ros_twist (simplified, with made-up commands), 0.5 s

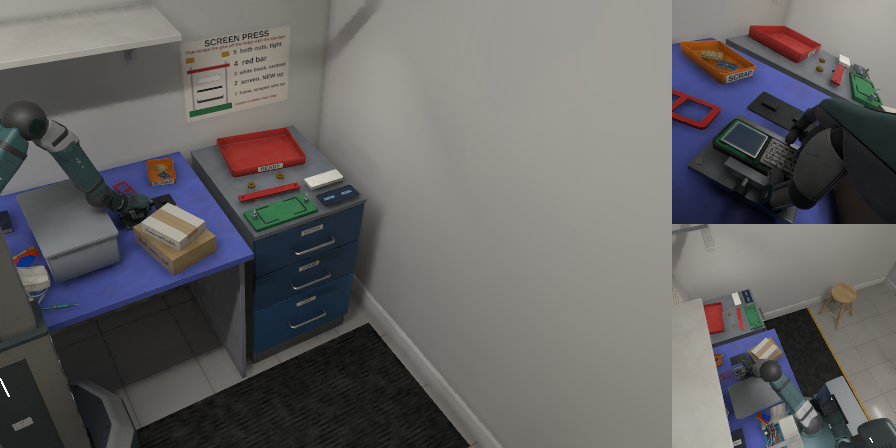R 316 -501 26, 35 -2 -94, -2 -100 2, 24, tips 17 20 107, 17 74 108, 6 43 68. Base. Camera -1228 -138 1343, 59 -47 -66, -55 -83 9

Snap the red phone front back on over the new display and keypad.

twist: {linear: {x: 0.115, y: -0.009, z: 0.055}, angular: {x: 0.02, y: -0.02, z: 0.14}}
gripper: {position: 0.024}
thumb: {thumb_x: -0.002, thumb_y: -0.001, thumb_z: 0.000}
index: {index_x: -0.002, index_y: 0.001, index_z: -0.002}
middle: {middle_x: 0.000, middle_y: 0.000, middle_z: 0.006}
cmd_vel: {linear: {x: 0.000, y: 0.000}, angular: {z: 0.000}}
